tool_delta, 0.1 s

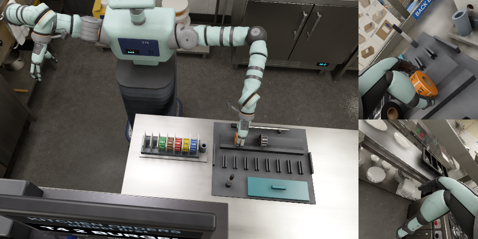R -508 886 730, 0 100 0, -45 0 -89, 81, tips 13 -10 103, 18 89 104, 3 90 105. L 273 1192 586, 0 100 0, 8 0 100, 52, tips 13 -7 105, 20 -72 105, 6 -72 105. Base. Camera 1249, 0 87 50, 100 0 0

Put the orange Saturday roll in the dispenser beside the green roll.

L500500492500500500485t501479497i499510499m500511498 B500500500
